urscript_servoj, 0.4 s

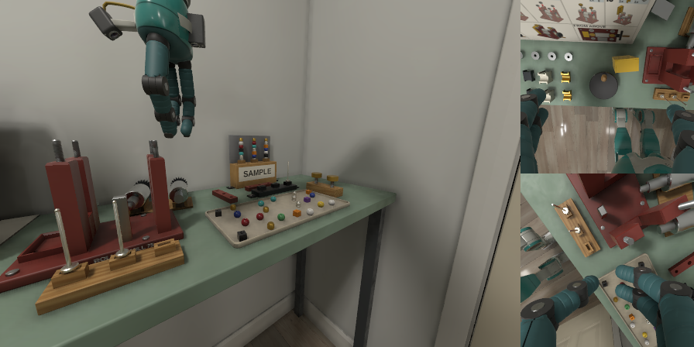R joints 146 63 -97 114 115 -79 103, 446 -95 966, 6 0 -100, 89 -45 6, 17, tips 0 -18 146, 12 17 147, -12 16 146. L joints 151 73 -97 89 -60 101 -43, 509 225 1079, 0 0 -100, 0 -100 0, 126, tips 0 75 145, 12 -74 147, -12 -74 147. Torso joints 365. Base. Head -34 10. Camera 170 -53 943, 81 -55 -18, -56 -83 0
servoj([2.5549, 1.1021, -1.6902, 1.9833, 2.0000, -1.3862, 1.7946]) # right
rq_move(220) # right
set_thumb([0.000, -0.018, 0.146]) # right
set_index([0.012, 0.017, 0.147]) # right
set_middle([-0.012, 0.016, 0.146]) # right
servoj([2.6384, 1.2795, -1.6902, 1.5596, -1.0393, 1.7560, -0.7519]) # left
rq_move(0) # left
set_thumb([0.000, 0.075, 0.145]) # left
set_index([0.012, -0.074, 0.147]) # left
set_middle([-0.012, -0.074, 0.147]) # left
set_torso([0.365])
set_base([0.000, 0.000, 0.0000])
set_head([-0.5987, 0.1829])

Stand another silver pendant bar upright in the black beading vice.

servoj([2.5201, 0.8939, -1.7122, 2.0090, 1.9294, -1.2582, 1.9943]) # right
set_thumb([0.000, -0.017, 0.146]) # right
servoj([2.6421, 1.2797, -1.6889, 1.5581, -1.0385, 1.7590, -0.7516]) # left
set_torso([0.364])
